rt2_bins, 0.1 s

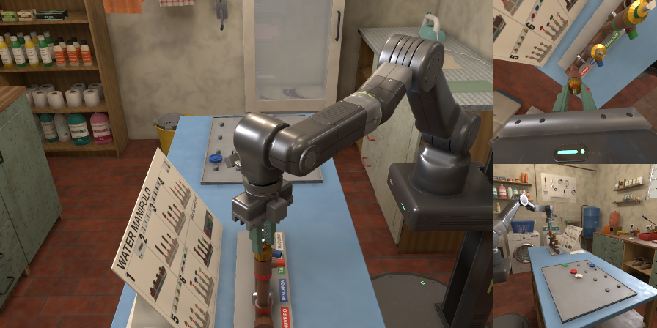R 593 457 236, 0 0 -100, -71 -70 0, 23. Base. Camera 602 1077 791, 2 -85 -52, -100 -1 -3

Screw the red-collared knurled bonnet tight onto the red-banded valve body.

0 128 128 128 128 128 168 203 128 128 128
